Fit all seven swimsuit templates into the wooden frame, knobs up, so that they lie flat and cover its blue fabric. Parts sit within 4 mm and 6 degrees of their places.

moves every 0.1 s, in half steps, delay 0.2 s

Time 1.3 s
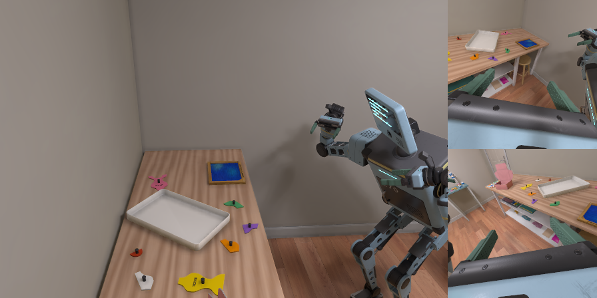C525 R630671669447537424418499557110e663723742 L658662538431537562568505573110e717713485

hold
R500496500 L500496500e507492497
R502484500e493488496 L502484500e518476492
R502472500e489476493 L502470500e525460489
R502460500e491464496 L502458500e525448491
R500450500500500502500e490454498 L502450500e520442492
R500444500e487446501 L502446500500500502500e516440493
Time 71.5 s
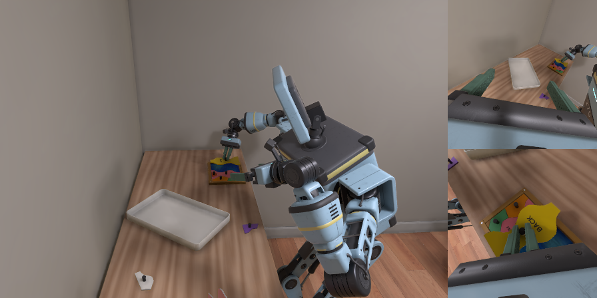C525 R507725704471575441410499543013e584661697 L518628486440537571577505563110e582673421

R499538506
R500520500
R500510500
R500506500
hold
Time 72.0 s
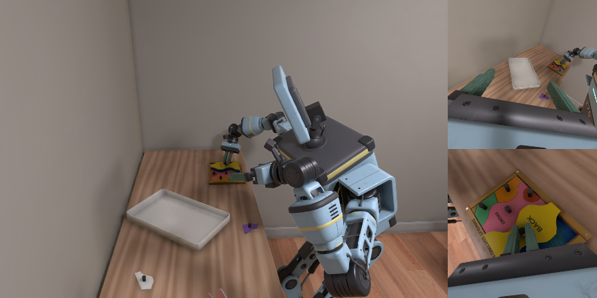C525 R507736709472576441409499542013e577665697 L518628486440537571577505563110e582673421

hold
hold
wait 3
R500502502499500504500
R500506502498500508500
R500510502499502506500
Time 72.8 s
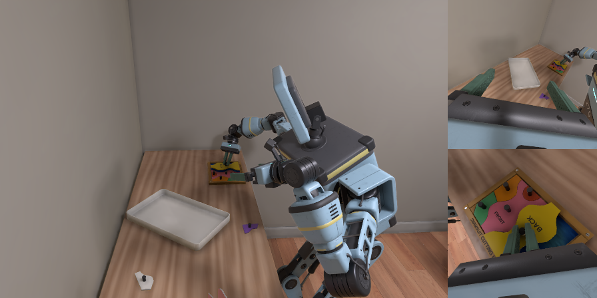C525 R507737709472576441409499542013e577665697 L518628486440537571577505563110e582673421

R502512502
R504508501
R504502501
R502502500500500498500
R500504498499500496500
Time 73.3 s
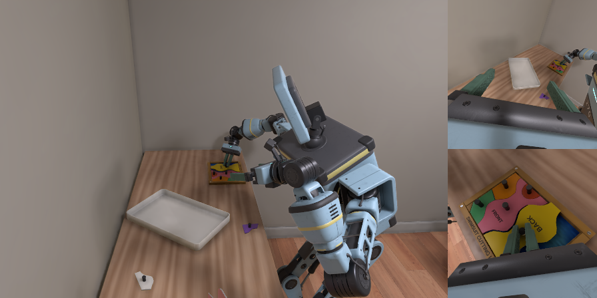C525 R507739710469574441410496543013e577666697 L518628486440537571577505563110e582673421

R498506498499500494500
R498504498501500494500
R499502494
R500502492
R501502494
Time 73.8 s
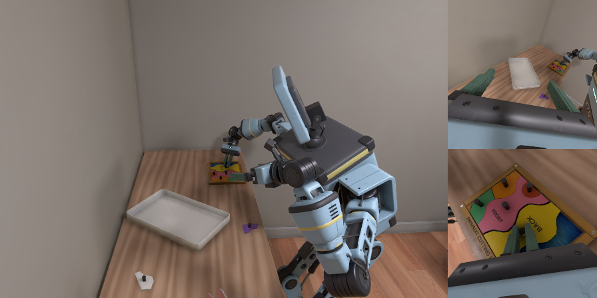C525 R507740709472576441410500543013e576666697 L518628486440537571577505563110e582673421

R500502498498500500517
hold
hold
hold
hold
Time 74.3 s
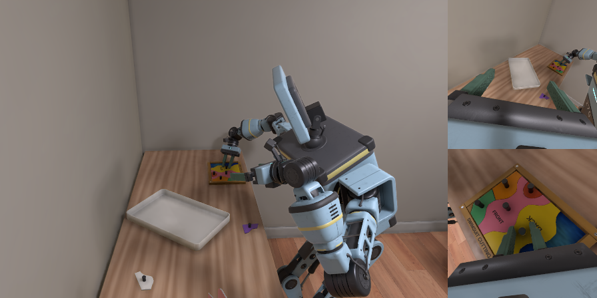C525 R508741708472575441410500543030e576666697 L518628486440537571577505563110e582673421

hold
R500486500
R500468500
R502448498e525486499
R500434498e522484501
R500430500500498500500e521482499
R500436500e517480498
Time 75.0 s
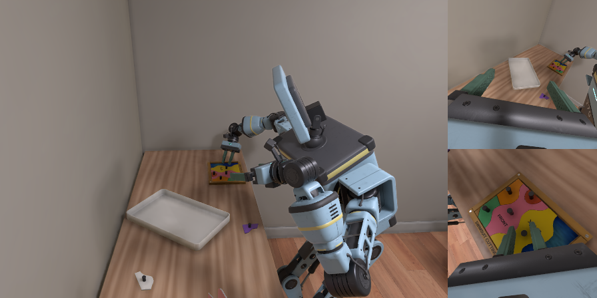C525 R508732708471575441410500543030e579664697 L518628486440537571577505563110e582673421

R500450500500500500500
R500468498
R500484500
hold
hold
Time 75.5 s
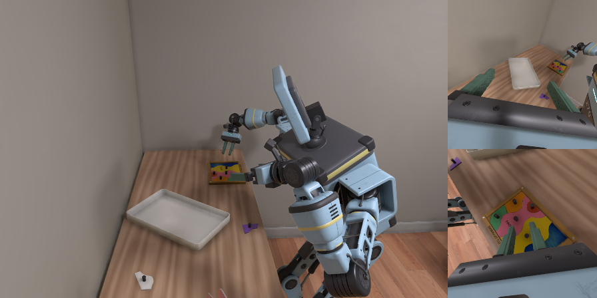C525 R508718708472576441410500543030e583659697 L518628486440537571577505563110e582673421

hold
B496500501
B487499503
B474498507
B460497511
B450496513
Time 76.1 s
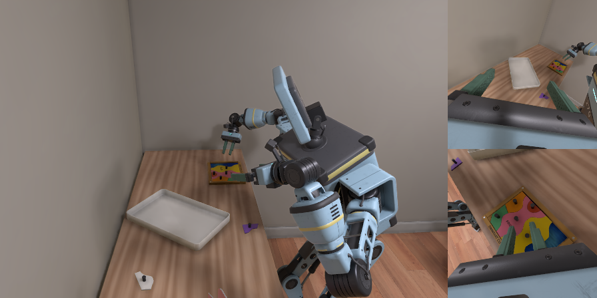C525 R508718708472576441409500542030e584659698 L519628486440537570577505564110e585673422

B443495515
B441495516
B442495516
B446495514
B454496512
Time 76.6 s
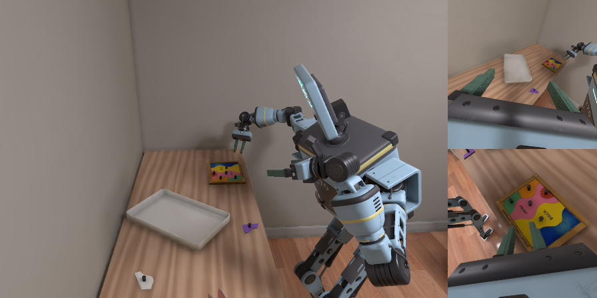C525 R527718715475575439407500538030e602659708 L549628493436537567574505567110e617673432

B465497510
B478498507
B492499502
hold
hold
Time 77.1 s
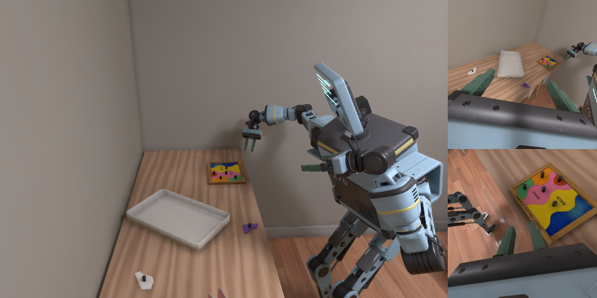C525 R541718721478575438406500534030e617659717 L574628501433537564571505571110e643673442

hold
hold
hold
hold
hold
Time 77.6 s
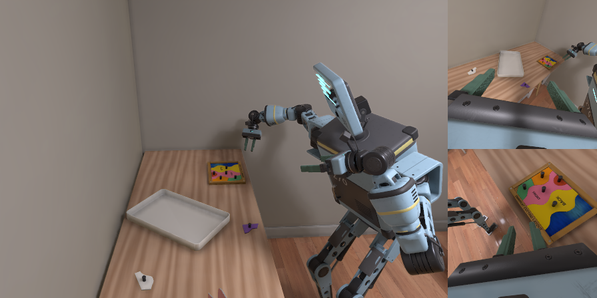C525 R541718721478575438406500534030e616659717 L573628500433537564571505571110e643673442

R499502479500500500510
R498502454500502500500
R496504427502506500500
R494506408502508498500
R493508398502510498500
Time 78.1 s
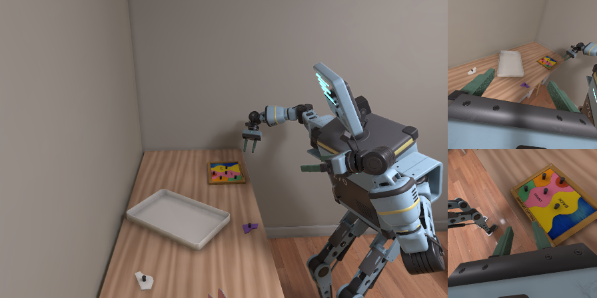C525 R540719716478576438406500534040e619658717 L573628500433537564571505571110e643673442

R491508393502510498500e519488498
R493506394502510498500e511488498
R494506392502510498500e502482498
R495508394502510498500e488482499
R493508394500510498500
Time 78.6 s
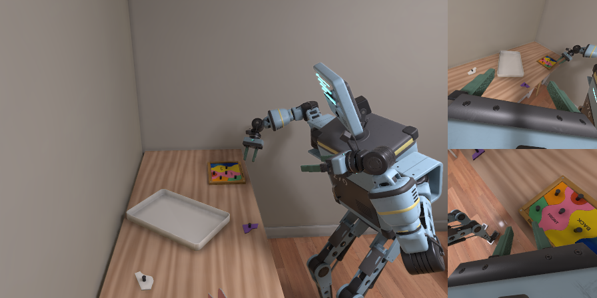C525 R538721688473578443409500543040e625654716 L573628500433537564571505571110e643673442

R493508394500510498500
R493510396502510498500
R493508398502510498500
R494508398502510498500e432488493
R496506403502510498500e432504493
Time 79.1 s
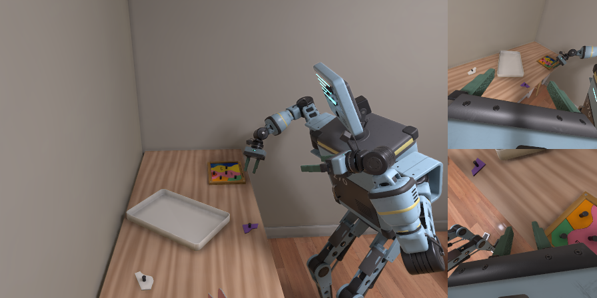C525 R536723659469579448414499551040e616648716 L573628500433537564571505571110e643673442

R494506408500510498500e432522493
R493506406502510498500
R492508400502510498500
R491506397502512498500
R491506397502512498500
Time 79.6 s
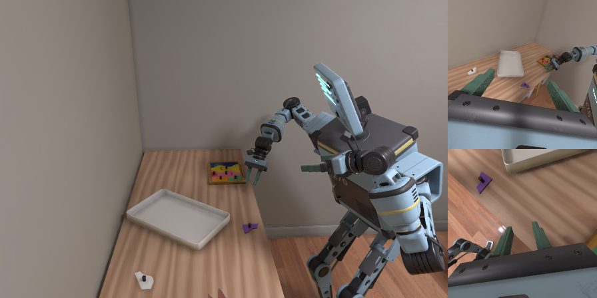C525 R534725632466581452418499558040e596651713 L573628500433537564571505571110e643673442

R491506395502510498500
R491506395502510498500
R491508397502512498500e400562416
R491510395502510498500e407556403
R493514398502510498500e419554397
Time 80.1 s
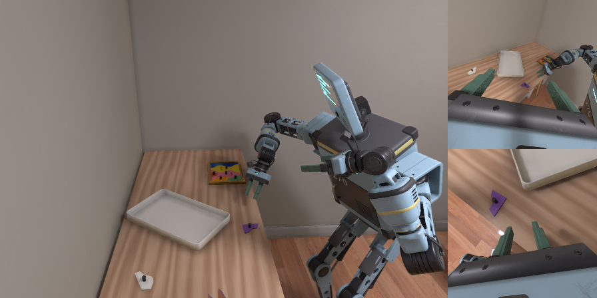C525 R532727602462582457424499565040e568669699 L573628500433537564571505571110e643673442

R493520404502510498500e435550397
R495520423502508498500e454540414
R498516446e474526443
R501512469500502500500e487514466
Re495504487
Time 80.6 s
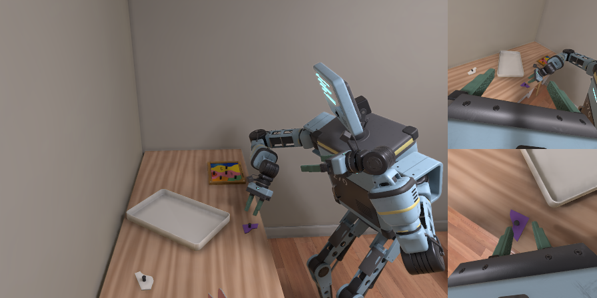C525 R530731576460584463431499572040e549683672 L573628500433537564571505571110e643673442

hold
hold
hold
hold
R495512495
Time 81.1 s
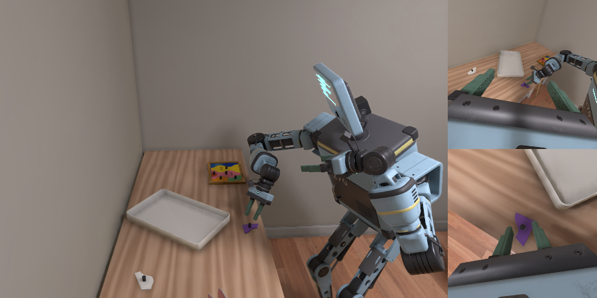C525 R530733572459584464432499573040e547685668 L573628500433537564571505571110e643673442

R492526492
R492536490500498500500
R494540492
R497532495500498500500
R500522500
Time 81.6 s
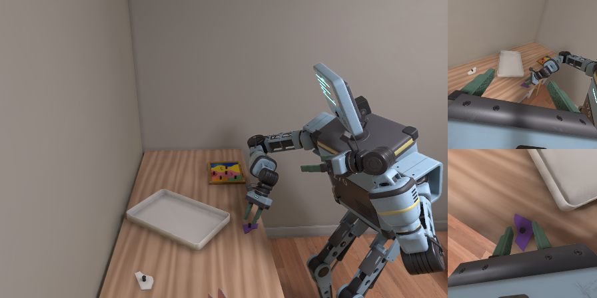C525 R528739570460584463431498572040e547687667 L573628500433537564571505571110e643673442

hold
R500502500
hold
R500500500500500500460
R500500500
hold
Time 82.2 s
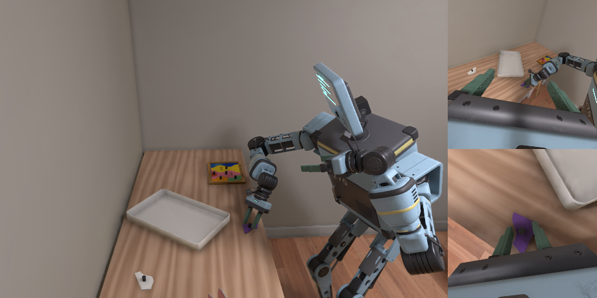C525 R528743570460584463431498572040e548689666 L573628500433537564571505571110e643673442

hold
hold
hold
R500494500
R500482500
R500470500
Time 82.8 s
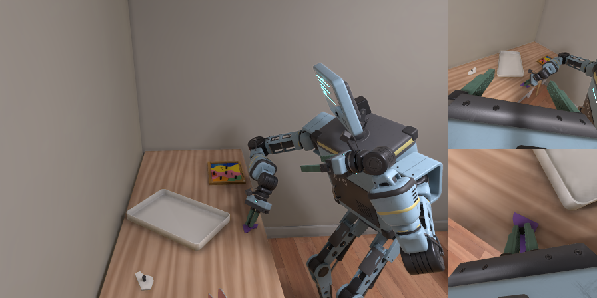C525 R528743570460584463431498572012e548690666 L573628500433537564571505571110e643673442

R500460500
R500462502
R500470500
R500482500
hold
